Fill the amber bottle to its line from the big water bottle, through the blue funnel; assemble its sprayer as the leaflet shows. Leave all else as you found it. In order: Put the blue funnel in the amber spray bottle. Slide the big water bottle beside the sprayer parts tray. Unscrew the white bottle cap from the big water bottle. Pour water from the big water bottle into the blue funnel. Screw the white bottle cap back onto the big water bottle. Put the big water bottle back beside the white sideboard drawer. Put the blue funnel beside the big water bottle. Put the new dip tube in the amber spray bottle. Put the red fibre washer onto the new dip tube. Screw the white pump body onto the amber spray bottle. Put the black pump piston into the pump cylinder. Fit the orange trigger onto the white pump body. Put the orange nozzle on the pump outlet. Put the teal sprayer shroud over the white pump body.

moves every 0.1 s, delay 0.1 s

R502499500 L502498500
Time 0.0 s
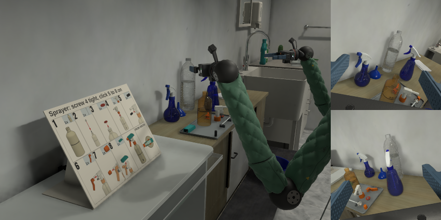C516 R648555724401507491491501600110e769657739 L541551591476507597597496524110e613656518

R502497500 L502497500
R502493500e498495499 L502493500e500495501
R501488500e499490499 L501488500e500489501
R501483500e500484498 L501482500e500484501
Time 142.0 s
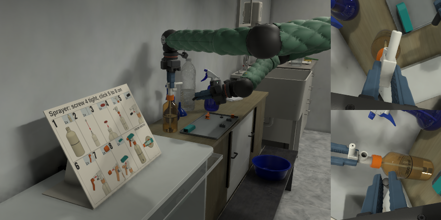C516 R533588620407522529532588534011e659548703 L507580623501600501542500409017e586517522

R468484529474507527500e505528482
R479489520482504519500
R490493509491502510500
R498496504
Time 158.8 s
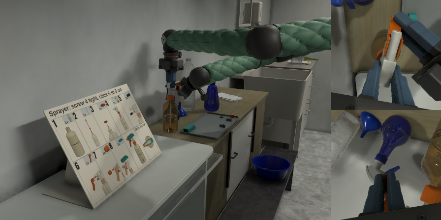C516 R518590636467551580449561440007e645538656 L507579622500600501577500436017e586518522

hold
R507498505
R511498510
R512499514
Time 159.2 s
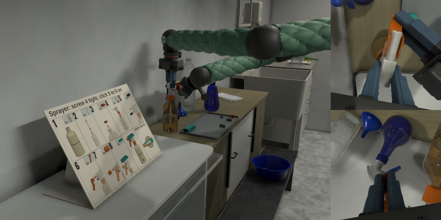C516 R519589637467551580449561440007e645538658 L507579622500600501577500436017e586518522

R511498512
R508498508
R505498503
hold
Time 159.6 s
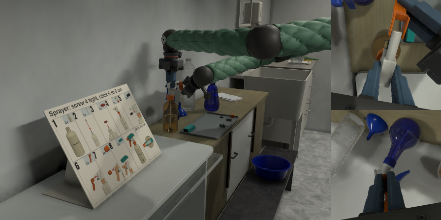C516 R522590641467551579449561440007e647540666 L507579622500600501577500436017e586518522

hold
hold
R501496500
R499495498
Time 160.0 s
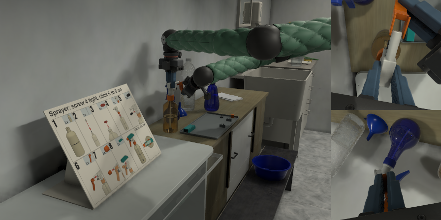C516 R522590641467551580449561440007e647540666 L507579622500600501577500436017e586518522

R498495495
R497497493
R496498493
R496498492
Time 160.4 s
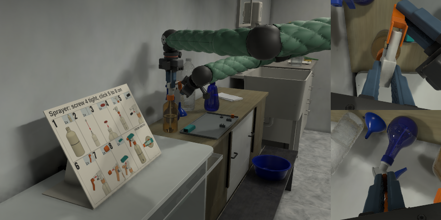C516 R520589638467551580449561440007e646539661 L507579622500600501577500436017e586518522

R496497493
R496497493
R498497494
hold
